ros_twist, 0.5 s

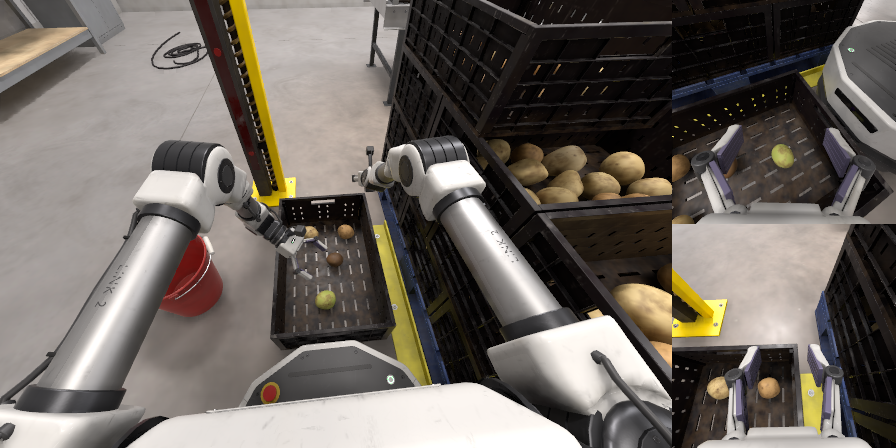R 834 -183 350, 76 0 -65, 0 -100 0, 60. L 488 13 323, -38 -72 -58, -88 47 0, 96. Camera 130 -7 985, 61 -6 -79, -9 -100 0

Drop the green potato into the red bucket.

right_twist: {linear: {x: 0.000, y: 0.000, z: -0.095}, angular: {x: 0.00, y: 0.00, z: 0.00}}
right_gripper: {position: 0.060}
left_twist: {linear: {x: 0.000, y: 0.000, z: -0.096}, angular: {x: 0.00, y: 0.00, z: 0.00}}
left_gripper: {position: 0.096}
